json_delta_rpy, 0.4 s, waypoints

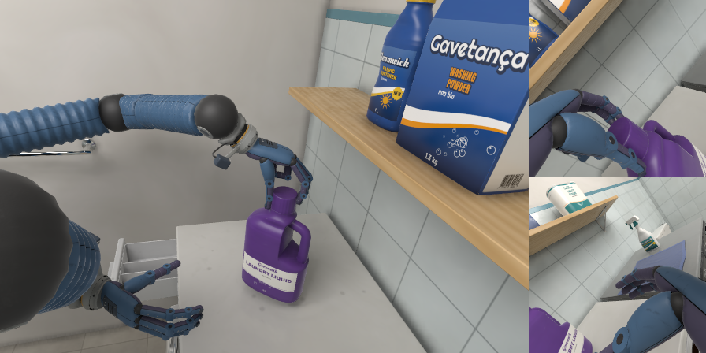R 645 -26 161, 96 24 -10, 24 -97 0, 116, tips 15 -27 139, 23 111 142, 6 111 142, -11 112 137. L 869 66 294, 26 -5 -97, -95 19 -26, 54, tips 14 -7 146, 25 -75 143, 7 -75 143, -10 -36 57. Camera 646 -496 675, 26 84 -48, 96 -25 8

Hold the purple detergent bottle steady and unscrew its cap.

{"right": {"position": {"x": -0.3, "y": -0.1, "z": -0.1}, "index": {"index_x": 0.0, "index_y": -0.1, "index_z": 0.0}, "middle": {"middle_x": 0.0, "middle_y": -0.1, "middle_z": 0.0}, "ring": {"ring_x": 0.0, "ring_y": -0.1, "ring_z": 0.0}}, "left": {"position": {"x": -20.0, "y": -12.8, "z": 2.9}, "rotation": {"roll": -0.8, "pitch": -0.4, "yaw": -27.6}, "grip": 0.33, "thumb": {"thumb_x": 3.8, "thumb_y": -47.8, "thumb_z": -3.0}, "index": {"index_x": -4.4, "index_y": 31.3, "index_z": -11.3}, "middle": {"middle_x": -1.8, "middle_y": 30.3, "middle_z": -13.8}, "ring": {"ring_x": 0.5, "ring_y": 0.6, "ring_z": 0.4}}}
